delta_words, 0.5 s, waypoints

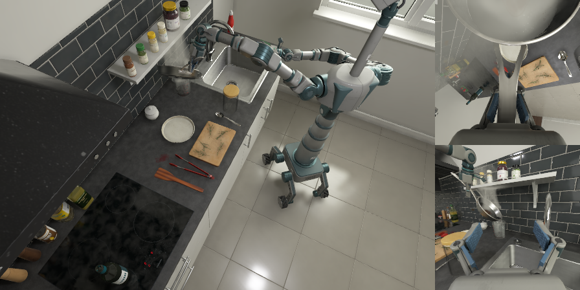R 262 1110 1411, -96 -26 -4, -4 -1 100, 96. L -138 1019 1117, -35 88 -33, 85 45 28, 5. Base. Camera 1397, 1 85 52, 100 -1 0

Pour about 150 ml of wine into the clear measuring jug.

R right 1 up 1 near 1 tipaway 0 L left 1 up 4 tipaway 2 tipleft 2 close 5 B500500500
